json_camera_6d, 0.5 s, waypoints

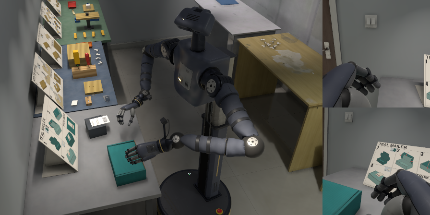R -211 91 1898, -14 98 -14, -83 -20 -53, 31, tips 15 23 125, 21 68 126, 4 71 126, -13 68 122, -28 67 109. L -129 205 1455, -61 33 72, 73 -10 68, 40, tips 15 -19 125, 21 -74 125, 4 -74 125, -12 -75 122, -28 -76 109. Base. Camera 1327, -1 -81 -59
{"right": {"position": [-0.211, 0.091, 1.898], "rotation": [0.544, -0.041, -0.838, -0.827, -0.198, -0.527], "gripper": 0.031, "thumb": [0.015, 0.023, 0.125], "index": [0.021, 0.068, 0.126], "middle": [0.004, 0.071, 0.126], "ring": [-0.013, 0.068, 0.122], "little": [-0.028, 0.067, 0.109]}, "left": {"position": [-0.129, 0.205, 1.455], "rotation": [-0.299, -0.937, 0.181, 0.730, -0.103, 0.675], "gripper": 0.040, "thumb": [0.015, -0.019, 0.125], "index": [0.021, -0.074, 0.125], "middle": [0.004, -0.074, 0.125], "ring": [-0.012, -0.075, 0.122], "little": [-0.028, -0.076, 0.109]}, "base": [0.000, 0.000, 0.000]}

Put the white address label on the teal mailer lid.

{"right": {"position": [-0.247, 0.056, 1.952], "rotation": [0.503, 0.283, -0.817, -0.732, -0.364, -0.576], "gripper": 0.019, "thumb": [0.015, 0.030, 0.124], "index": [0.021, 0.064, 0.126], "middle": [0.004, 0.065, 0.125], "ring": [-0.013, 0.065, 0.122], "little": [-0.028, 0.067, 0.109]}, "left": {"position": [-0.171, 0.214, 1.502], "rotation": [-0.001, -0.970, 0.243, 0.850, 0.127, 0.512], "gripper": 0.040, "thumb": [0.014, -0.020, 0.125], "index": [0.021, -0.074, 0.125], "middle": [0.004, -0.074, 0.125], "ring": [-0.012, -0.075, 0.122], "little": [-0.028, -0.077, 0.109]}, "base": [0.000, 0.000, 0.000]}
